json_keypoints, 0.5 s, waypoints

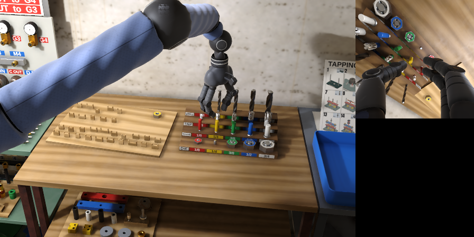R 114 -1138 155, -1 -2 -100, 14 99 -2, 38, tips 0 -31 176, 15 30 178, -15 30 178. Base. Camera -827 -118 967, 64 -56 -53, -66 -76 1
{"arm": {"points": [115.5, -1135.9, 274.6, 110.4, -1166.5, 155.1, 118.5, -1109.1, 154.1], "thumb": [0.0, -30.7, 176.0], "index": [15.2, 29.6, 178.4], "middle": [-15.2, 30.1, 178.5]}, "base": [0.0, 0.0, 0.000]}

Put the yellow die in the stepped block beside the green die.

{"arm": {"points": [232.8, -1113.5, 300.6, 237.6, -1142.6, 180.7, 227.6, -1085.1, 180.5], "thumb": [0.0, -31.4, 176.2], "index": [15.2, 29.6, 178.5], "middle": [-15.2, 30.0, 178.6]}}
